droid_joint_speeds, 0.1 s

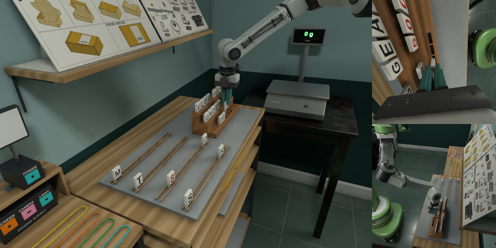R joints 80 93 -125 104 83 -56 -57, 712 -336 110, 0 0 -100, -99 12 0, 9. Torso joints 547. Base. Camera 511 656 520, 33 -83 -46, -94 -35 -4

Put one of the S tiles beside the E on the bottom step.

[-0.03, -0.14, -0.07, -0.09, -0.13, 0.04, 0.04, 1.00, 0.001, 0.000, 0.000, 0.00]
